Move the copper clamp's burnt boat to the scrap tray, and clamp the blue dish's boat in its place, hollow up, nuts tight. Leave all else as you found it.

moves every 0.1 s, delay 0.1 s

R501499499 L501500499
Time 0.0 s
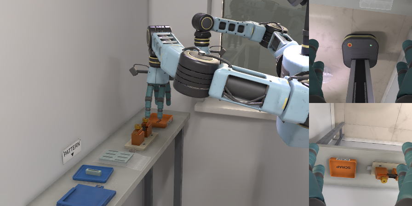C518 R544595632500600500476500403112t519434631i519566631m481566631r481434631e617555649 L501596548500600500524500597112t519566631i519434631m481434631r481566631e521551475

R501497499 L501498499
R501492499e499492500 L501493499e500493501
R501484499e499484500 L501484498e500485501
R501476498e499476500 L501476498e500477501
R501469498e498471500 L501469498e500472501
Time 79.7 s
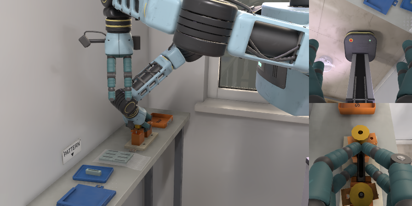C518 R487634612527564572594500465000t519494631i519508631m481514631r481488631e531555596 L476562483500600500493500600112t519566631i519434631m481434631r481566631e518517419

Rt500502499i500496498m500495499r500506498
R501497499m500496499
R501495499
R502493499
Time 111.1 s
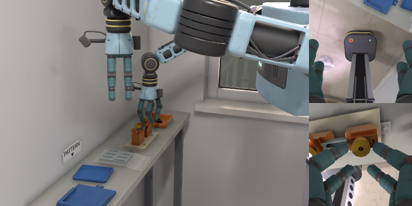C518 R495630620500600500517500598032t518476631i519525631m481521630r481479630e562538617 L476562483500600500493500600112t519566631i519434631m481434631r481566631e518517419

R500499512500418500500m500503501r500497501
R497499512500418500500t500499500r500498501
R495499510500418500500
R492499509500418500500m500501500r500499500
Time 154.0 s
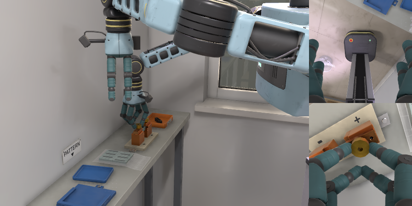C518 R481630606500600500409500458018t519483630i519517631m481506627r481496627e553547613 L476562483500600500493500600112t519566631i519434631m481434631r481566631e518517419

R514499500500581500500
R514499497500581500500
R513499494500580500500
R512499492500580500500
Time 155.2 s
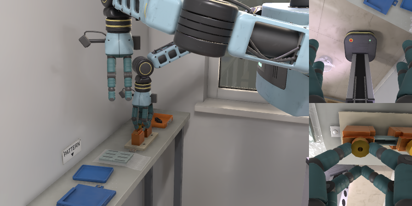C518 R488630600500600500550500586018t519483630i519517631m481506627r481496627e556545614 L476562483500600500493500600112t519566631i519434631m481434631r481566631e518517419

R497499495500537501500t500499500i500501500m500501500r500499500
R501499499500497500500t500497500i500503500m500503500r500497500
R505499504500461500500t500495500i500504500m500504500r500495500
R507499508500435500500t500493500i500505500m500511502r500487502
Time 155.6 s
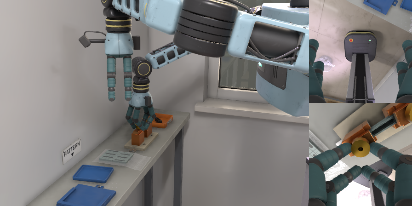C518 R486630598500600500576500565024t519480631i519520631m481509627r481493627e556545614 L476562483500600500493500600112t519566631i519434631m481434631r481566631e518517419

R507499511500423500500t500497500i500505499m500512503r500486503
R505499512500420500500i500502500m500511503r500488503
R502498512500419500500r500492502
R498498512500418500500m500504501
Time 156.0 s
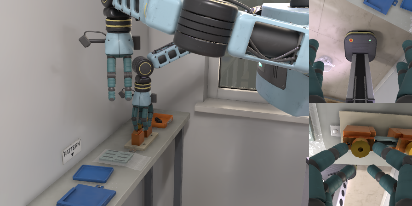C518 R488630602500600500495500600032t519476631i519525631m481521630r481479630e557544615 L476562483500600500493500600112t519566631i519434631m481434631r481566631e518517419

R495499511500418501500
R493499509500418500500e492503497
R492499508500418500500r500499500e492502497
R490499505500418500500
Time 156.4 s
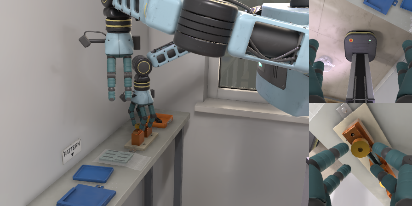C518 R486630605500600500426501567032t519476631i519524631m481523631r481477631e556544614 L476562483500600500493500600112t519566631i519434631m481434631r481566631e518517419

R489499503500418500500m500501500
R488499499500418500500
R488499497500418500500
R489499494500418501500
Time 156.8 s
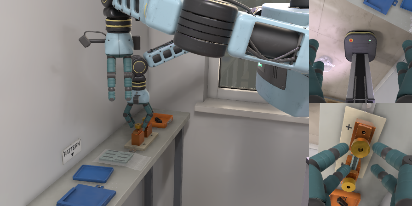C518 R482630607501600500404501473032t519476631i519524631m481524631r481476631e553546613 L476562483500600500493500600112t519566631i519434631m481434631r481566631e518517419

R490499491500418501500
R493499489500418500500
R495499487500418500500
R498499487500418500500
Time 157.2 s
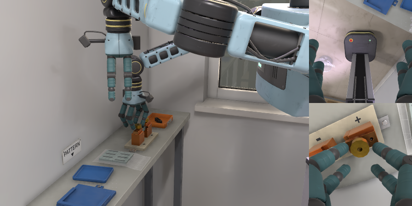C518 R479630604501600500451500413032t519476631i519524631m481524631r481476631e551548612 L476562483500600500493500600112t519566631i519434631m481434631r481566631e518517419

R501499486500418500500e496499498
R504499486500418501500e498497500
R506499487500418501500
R508499489500419501500
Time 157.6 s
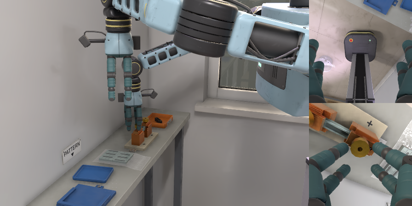C518 R479630600500600500547500412032t519476631i519524631m481524631r481476631e550547612 L476562483500600500493500600112t519566631i519434631m481434631r481566631e518517419

R511499491500419500500t500505500i500494499m500495500r500505500
R513499493500418500500t500509500m500490500r500509500
R514499496500422500500t500504500i500495500m500496500r500504500
R510499497500443500500t500499500i500496500m500496500r500505500
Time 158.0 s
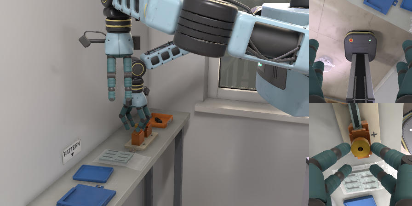C518 R482630598500600500596500471022t519481631i519520631m481518631r481481631e552546613 L476562483500600500493500600112t519566631i519434631m481434631r481566631e518517419

R507499498500467500500t500501500i500501500m500499500r500501500
Rt500509497i500489496m500488496r500512496
Rt500517493i500478490m500478490r500521490
Rt500514495i500482493m500484493r500516493
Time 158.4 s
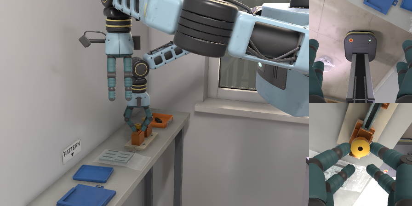C518 R484630597500600500600500510020t519482630i519518630m481508628r481492628e553546613 L476562483500600500493500600112t519566631i519434631m481434631r481566631e518517419

Rt500510497i500487495m500496498r500504498
R499498500500514500500
R495498500500537500500
R492499501501559500500
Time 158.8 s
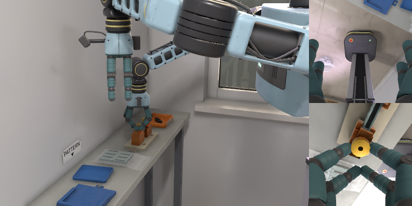C518 R483630597500600500600500498020t519482631i519518630m481507627r481494627e553546613 L476562483500600500493500600112t519566631i519434631m481434631r481566631e518517419

R490499503501573500500
R491499505501578500500t500511496i500484494m500495498r500505498e490504495
R492499508500580500500t500513495i500481492m500492496r500508496e492502496
R494499509500581500500t500515494i500478491m500489495r500511495
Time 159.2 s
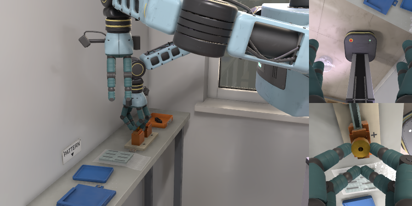C518 R480630599500600500575500434019t518482630i519518630m481506627r481494627e551547612 L476562483500600500493500600112t519566631i519434631m481434631r481566631e518517419

R496498511500581500500t500517493i500476489m500487493r500513493
R499498511501581500500t500518492i500473486m500484491r500515491
R502498511501581500500t500520491i500471485m500483490r500517490
R505498511501581500500
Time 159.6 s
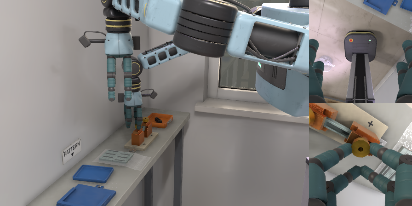C518 R479630602501600500496500400018t518483630i519518630m481505627r481495627e550548611 L476562483500600500493500600112t519566631i519434631m481434631r481566631e518517419

R507498510500581500500
R509498508500580500500
R511498506500580500500
R512498504501580500500
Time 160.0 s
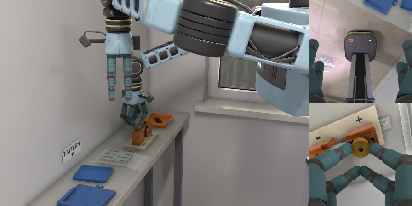C518 R481630606501600500421500439018t518483630i519517630m481505627r481495627e552547612 L476562483500600500493500600112t519566631i519434631m481434631r481566631e518517419

R514498502501581500500
R514498499500581500500
R514498496500581500500e507492504
R512499493500581500500
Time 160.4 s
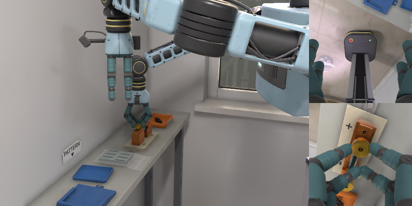C518 R485630607501600500403501522018t518483630i519517630m481505627r481495627e556545614 L476562483500600500493500600112t519566631i519434631m481434631r481566631e518517419

R511498491500581500500
R509498489500581500500
R507499488500581500500
R504499487500581500500
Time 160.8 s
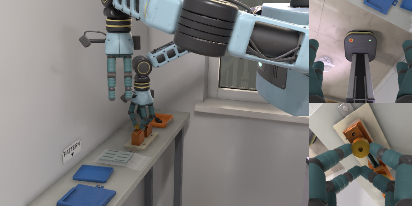C518 R488630604500600500465500594018t518483630i519518630m481505627r481495627e557544615 L476562483500600500493500600112t519566631i519434631m481434631r481566631e518517419

R501499486500581500500
R499499486500581501500
R496499487500581501500t501519492i499471485
R495498490500570500500t501510497i499484494m500491496r500509496
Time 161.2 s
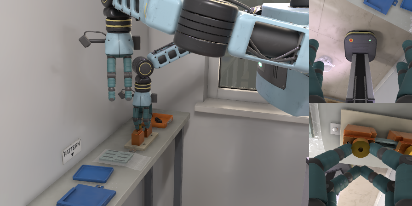C518 R488630600500600500541500591018t518483630i519518630m481505627r481495627e557545614 L476562483500600500493500600112t519566631i519434631m481434631r481566631e518517419

R496498493500551500500t499500500i500501500m500499500r500499500
R499498497500517500500t500498500i500502500m500502500r500498500
R504499502500478500500t500496500i500504500m500504500r500496500
R507499506500446500500t500494500i500505500m500511501r500490501
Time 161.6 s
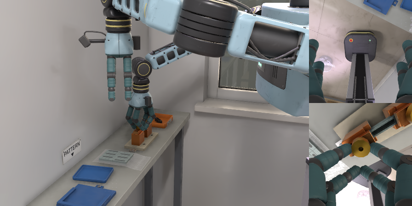C518 R486630598500600500579500561023t518481630i519520631m481507627r481492627e556546614 L476562483500600500493500600112t519566631i519434631m481434631r481566631e518517419

R508499509500428500500t500494500i500505500m500513503r500488503
R506499511500421500500t501498500i500502500m500512503r500489503
R503499512500419500500m500508502r500492502e500495501
R499499513500418500500m500505501r500495501
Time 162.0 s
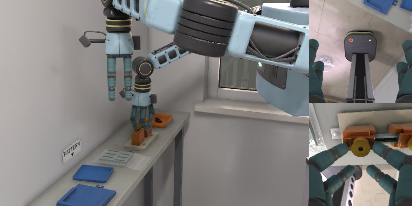C518 R488630602500600500506500600032t518476630i519525631m481521630r481480630e557544615 L476562483500600500493500600112t519566631i519434631m481434631r481566631e518517419

R496499512500418500500m500503501
R494499511500418500500t500500501r500498501
R493499508500418500500
R491498506500418500500
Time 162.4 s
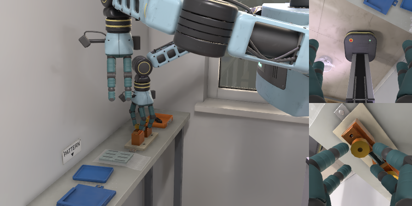C518 R486630606501600500426501567032t519476631i519524631m481523631r481477631e556544614 L476562483500600500493500600112t519566631i519434631m481434631r481566631e518517419

R489499504500418500500
R488499501500418500500
R488499498500418500500
R489499495500418500500
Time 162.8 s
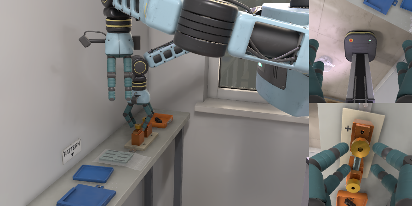C518 R483630607501600500400501495032t519476631i519524631m481524631r481476631e553546613 L476562483500600500493500600112t519566631i519434631m481434631r481566631e518517419

R490499492500418500500
R492499490500418500500e490503495
R494499488500418500500e492500496
R496499487500419501500
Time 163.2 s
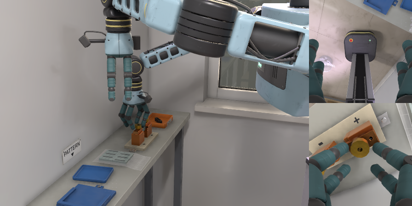C518 R480630605501600500441501419032t519476631i519524631m481524631r481476631e551548612 L476562483500600500493500600112t519566631i519434631m481434631r481566631e518517419

R499499486500419500500
R502499486500418500500
R505499487500418500500
R508499488500418500500
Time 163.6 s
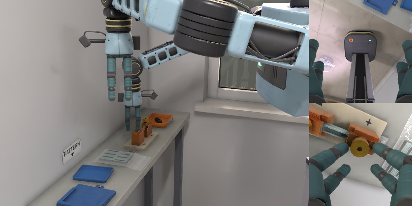C518 R479630601500600500526500404032t519476631i519524631m481524631r481476631e550548611 L476562483500600500493500600112t519566631i519434631m481434631r481566631e518517419

R510499490500418500500
R512499492500418500500t500506500i500490500m500495500r500505500
R513499495500418500500
R512499497500432500500t500506500i500496500m500495500r500505500
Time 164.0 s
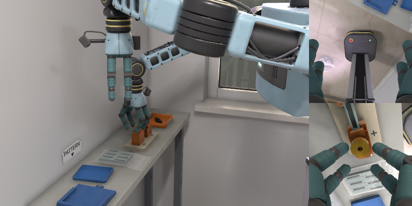C518 R482630598500600500596500471022t519480631i519519631m481520631r481479631e552547612 L476562483500600500493500600112t519566631i519434631m481434631r481566631e518517419

R508499498500456500500i500501500m500495500r500505500
Rt500501499m500495500r500505500
R502499499500492500500t500509497i500487496m500490497r500510497
R502499499t500516493i500475489m500480490r500520490
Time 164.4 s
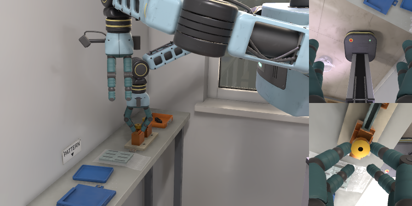C518 R484630597500600500600500509021t519482631i519519631m481514631r481486631e553546613 L476562483500600500493500600112t519566631i519434631m481434631r481566631e518517419

Rt500522490i500467483m500473485r500527485
Rm500480488r500520488
R501498499500504500500t500522490i500467483
R497498499500525500500
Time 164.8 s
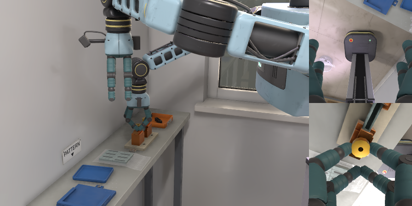C518 R484630597500600500600500510018t519483631i519517631m481505626r481495627e553546613 L476562483500600500493500600112t519566631i519434631m481434631r481566631e518517419

R493498500500549500500i500468483m500483490
R491498502500568500500e492503496
R490499504500576500500e490503495
R491499506501579500500
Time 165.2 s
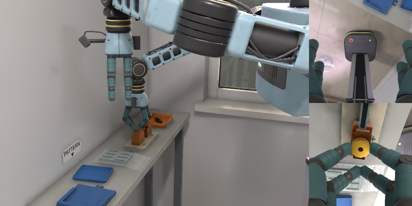C518 R481630598500600500592500461018t519483631i519517631m481505626r481495627e551547612 L476562483500600500493500600112t519566631i519434631m481434631r481566631e518517419

R493498508501580500500
R495498510501581500500
R498499511501581500500
R500499511500581500500
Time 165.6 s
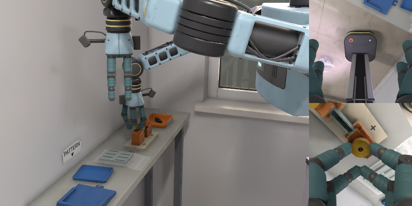C518 R479631601501600500518500402018t519483631i519517631m481505626r481495627e550548611 L476562483500600500493500600112t519566631i519434631m481434631r481566631e518517419

R503498511500581500500
R506498511500580501500
R508498509501580500500
R510498507501580500500
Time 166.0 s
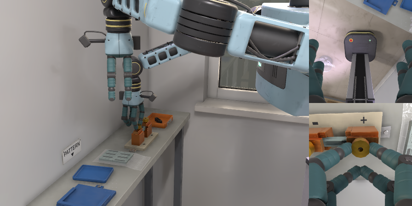C518 R480631605500600500445500417018t519483631i519517631m481505626r481495627e551548612 L476562483500600500493500600112t519566631i519434631m481434631r481566631e518517419

R512499505500581500500
R513499503500581500500
R514499500500581500500e506493504
R514498498500581500500
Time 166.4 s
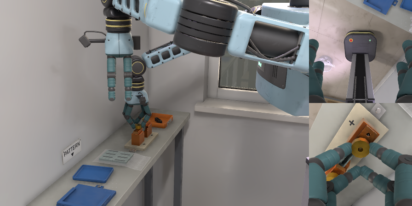C518 R483631607500600500401500490018t519483631i519517631m481505626r481495627e554546613 L476562483500600500493500600112t519566631i519434631m481434631r481566631e518517419

R513498495500581500500
R512498492500581500500
R510499490500581500500
R508499488500581500500
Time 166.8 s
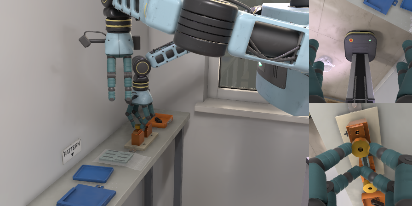C518 R487631605500600500429500570018t519483631i519517631m481505626r481495627e557544614 L476562483500600500493500600112t519566631i519434631m481434631r481566631e518517419

R505499487500581500500
R503499486500581500500
R500499486500580500500
R497499487500580500500
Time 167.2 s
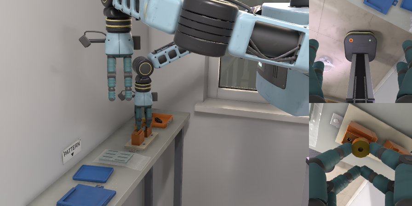C518 R488631602500600500509500600018t519484631i519517631m481505626r481495627e557544614 L476562483500600500493500600112t519566631i519434631m481434631r481566631e518517419

R495499488500577501500t500516494i500475489m500487493r500513493
R495499491500561501500t500506498i500491497m500495498r500505498
R497498495500538501500t500499500i500501500m500501500r500499500
R502498500500497500500t500497500i500503500m500503500r500497500
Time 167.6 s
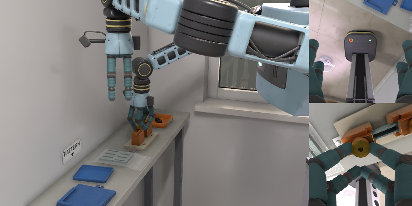C518 R486631598500600500576500565019t519483631i519519631m481506627r481494627e556546614 L476562483500600500493500600112t519566631i519434631m481434631r481566631e518517419

R506499504500461500500t500495500i500504500m500505500r500495500
R508499508500435500500t500493500i500506500m500512502r500489502
R507499510500423500500i500504500m500513503r500487503e502494502
R504499512500420500500t500498500i500501500m500511503r500489503e500495501
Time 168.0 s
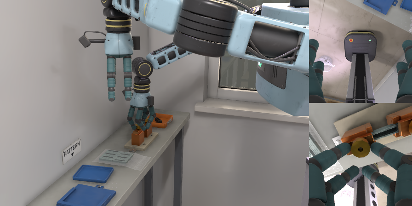C518 R488631600500600500547500588031t519476631i519524631m481514628r481486628e557545614 L476562483500600500493500600112t519566631i519434631m481434631r481566631e518517419

R501499512500419500500m500507502r500493502
R498499512500418500500r500496501
R496499511500418500500m500503501r500497501
R493499510500418500500
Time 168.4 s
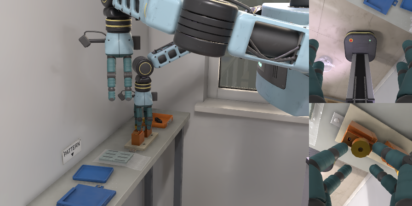C518 R487631604500600499452500588032t519475631i519524631m481523631r481477631e557544615 L476562483500600500493500600112t519566631i519434631m481434631r481566631e518517419

R491499508500418500500
R489499505500418500500
R488499502500418500500
R488499499500418500500
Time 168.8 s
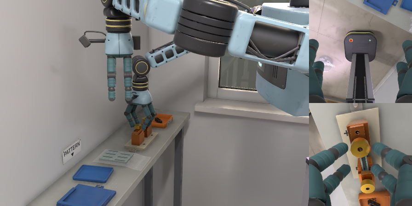C518 R484631607501600499401501517032t519475631i519524631m481524631r481476631e555546613 L476562483500600500493500600112t519566631i519434631m481434631r481566631e518517419

R489499496500418500500
R490499494500418501500e489504495
R491499491500418501500e488503495
R493498489500418501500
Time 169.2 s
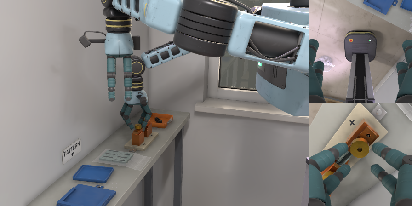C518 R480631605501600500425500434032t519475631i519524631m481524631r481476631e551547612 L476562483500600500493500600112t519566631i519434631m481434631r481566631e518517419

R495498488501418500500
R498499487501418500500
R501499486500418500500
R504499486500418500500
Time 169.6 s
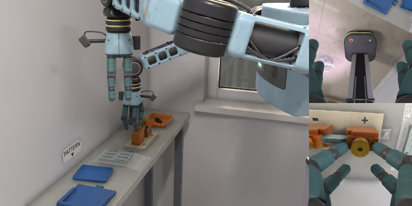C518 R479631602500600500505500400032t519475631i519524631m481524631r481476631e550548611 L476562483500600500493500600112t519566631i519434631m481434631r481566631e518517419

R506499487500419500500
R509499489500419500500
R511499491500418500500t500506500i500495500m500495500r500505500
R513499493500418500500t500510500
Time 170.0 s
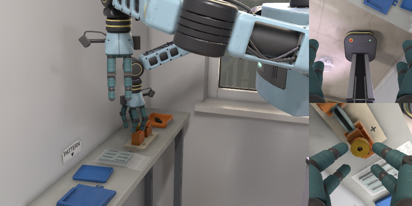C518 R481631598500600500581500441030t519477631i519523631m481523631r481477631e551548612 L476562483500600500493500600112t519566631i519434631m481434631r481566631e518517419

R513499496500422500500t500505500i500495500m500495500r500505500
R510499498500443500500t499500500i500495500m500495500r500505500
Rt500499500i500495500m500495500r500505500
R503499499500487500500t500506498i500494498m500495498r500505498
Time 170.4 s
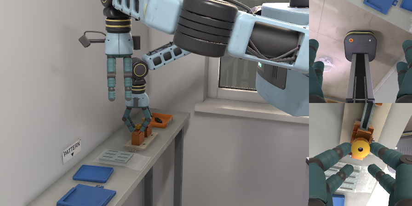C518 R484631597500600500600500506023t518480631i519519632m481517631r481483631e553546613 L476562483500600500493500600112t519566631i519434631m481434631r481566631e518517419

Rt500514495i500482492m500484493r500516493
Rt500521491i500472486m500475487r500525487
Rt500522490i500469483m500476486r500524486
R499498499500513500500t500527486i500460474m500475482r500526482
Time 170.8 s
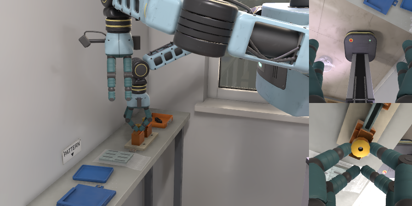C518 R484631597500600500600500510018t519483630i519518631m481505626r481495627e553546613 L476562483500600500493500600112t519566631i519434631m481434631r481566631e518517419

R496498500500536500500t500528484i500458471m500473480r500527480e493501497
R492499501500558500500t500530484i500457470m500472479r500528479e491502496
R490498503500571501500
R491498505501577501500
